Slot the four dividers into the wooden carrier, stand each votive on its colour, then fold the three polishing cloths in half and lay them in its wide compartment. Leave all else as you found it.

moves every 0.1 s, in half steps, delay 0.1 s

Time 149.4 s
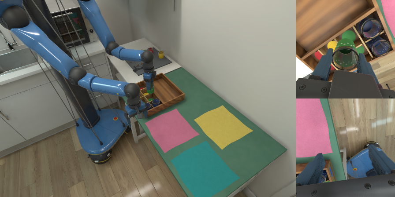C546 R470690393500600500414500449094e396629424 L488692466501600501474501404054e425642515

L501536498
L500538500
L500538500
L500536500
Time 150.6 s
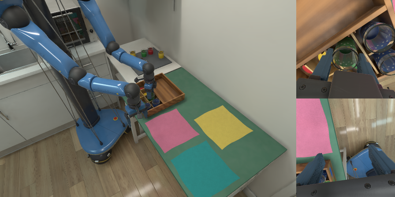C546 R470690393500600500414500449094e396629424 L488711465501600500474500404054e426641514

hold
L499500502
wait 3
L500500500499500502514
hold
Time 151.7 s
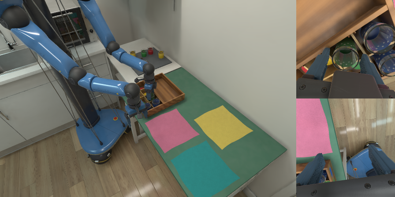C546 R470690393500600500414500448094e396629424 L488712465500600500474500404068e426641514

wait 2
L500492500
L500482500
L500466500
L498452504
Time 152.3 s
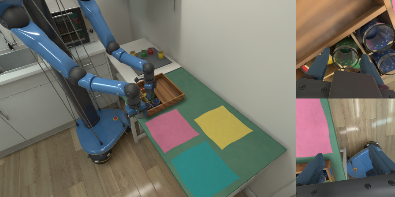C546 R470690393500600500414500449094e396629424 L488710464500600500474500404068e426641515

L496448518
L494456539
L493474565
L492492584500500500508
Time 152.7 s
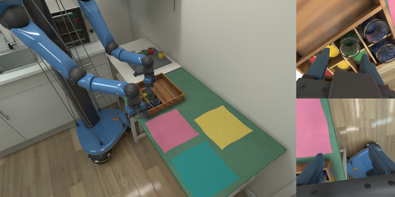C546 R470690393500600500414500449094e396629424 L487700469500600500474500404068e424643518

L491500594
L490500596
L491500594
L489502594
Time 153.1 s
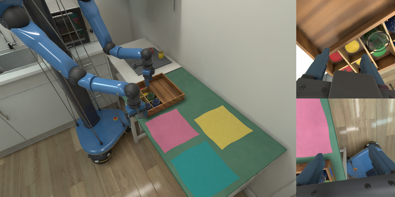C546 R470690393500600500414500448094e397629424 L485699488500600499474499404075e416648528

L489502594
L490500596
L490498596
L491500594
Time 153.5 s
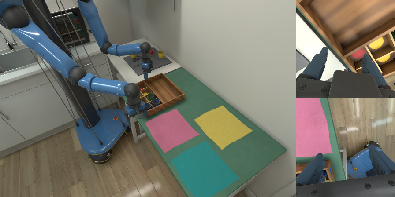C546 R470690393500600500414500449094e396629424 L483699509500600499474499404076e408650536

L491500594503500499500
L491500594
L491500594
L491500594
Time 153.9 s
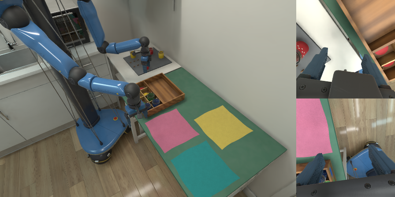C546 R470690393500600500414500449094e396629424 L481699530500600499474500404076e402651540

L491500594
L491500594
L490500596
L490500596
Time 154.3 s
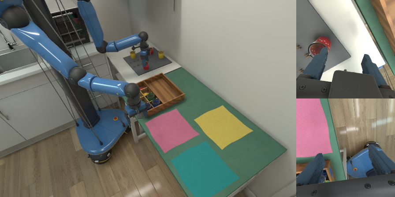C546 R470690393500600500414500449094e396629424 L479699549500600499474499404076e400651542

L493500595
L493500595
L493500595
L493498595
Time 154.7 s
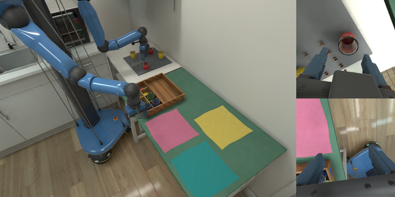C546 R470690393500600500414500449094e396629424 L476699570500600499474499404076e402651544

L492498597
L492500597
L492500597
L491498594
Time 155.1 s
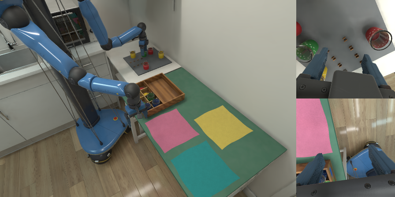C546 R470690393500600500414500449094e396629424 L474699593500600499474500404076e407650550

L492498593
L493500586
L493508571
L494518552
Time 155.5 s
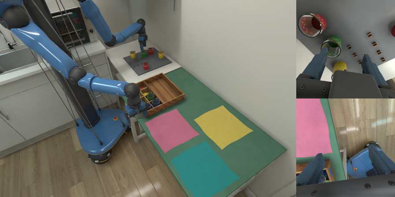C546 R470690393500600500414500449094e396629424 L472699614500600499474500404076e413647560

L497528531
L499536513
L498542504
L499540502
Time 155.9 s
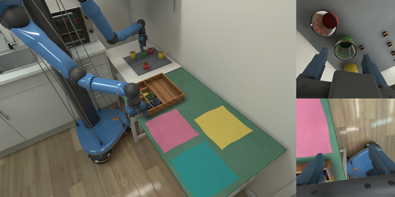C546 R470690393500600500414500449094e396629424 L471705621500600500473500404076e416646564

L500530500
L500520500
L500510500
hold
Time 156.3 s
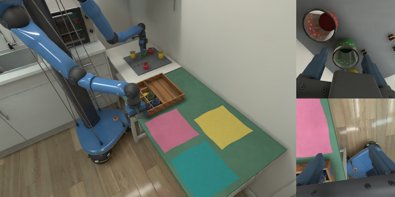C546 R470690393500600500414500449094e396629424 L471712622500600500474500404076e416646564

hold
hold
L500500500
L500500500500500500495
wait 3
